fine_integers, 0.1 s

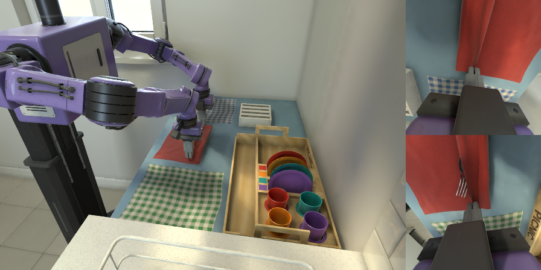R 431 6 852, 1 -1 -100, 100 -1 1, 2. L 437 243 851, 1 0 -100, -100 1 -1, 2. Base. Camera 621 -717 1405, -16 83 -54, 98 17 -2
43073,636,85157,22209,22098,19,185,43689,24342,85109,-22110,22238,-64,180,0,0,0

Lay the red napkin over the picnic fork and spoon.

43497,641,86044,22210,22098,16,286,44115,24345,85992,-22114,22238,-54,285,-2,1,-5
